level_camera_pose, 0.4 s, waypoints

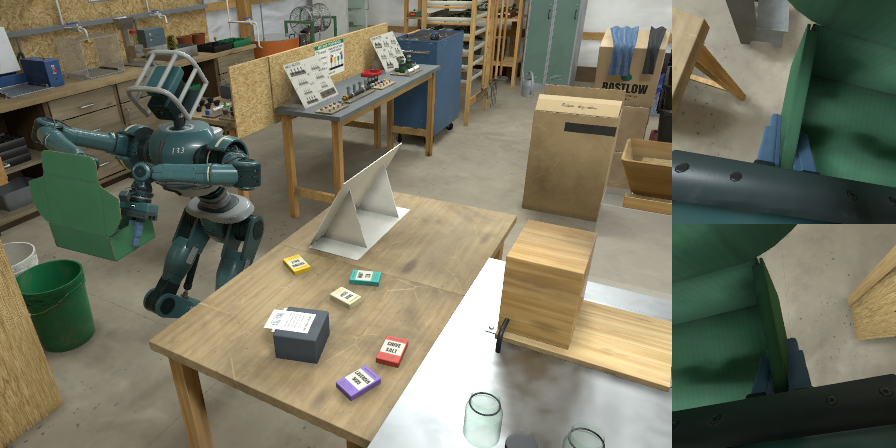R -855 738 1457, -21 86 -46, -90 0 43, 9. L -634 739 1361, -21 87 -44, -90 0 43, 9. Base. Camera 1696, -2 46 89, 100 4 0
R286684614479586454410500543009 L341685590479587456410500543009 B500500500

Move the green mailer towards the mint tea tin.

R286684615478586454410500543004 L342684590479587456409500542004 B577505548
